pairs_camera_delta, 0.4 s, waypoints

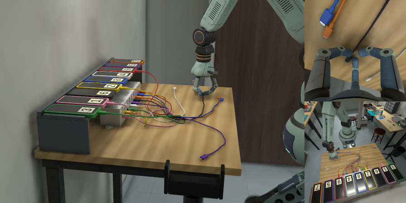R 209 -28 1600, 0 93 36, -99 -4 10, 15, tips 0 -15 133, 14 8 132, -13 8 132. Base. Camera 474, 1 -95 -31

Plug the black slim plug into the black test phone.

position x=+0 y=+12 z=+4 rotation rx=+0.0 ry=+0.0 rz=+0.1 grip=+1 thumb thumb_x=+0 thumb_y=+0 thumb_z=+0 index index_x=+0 index_y=+0 index_z=+0 middle middle_x=+0 middle_y=+0 middle_z=+0
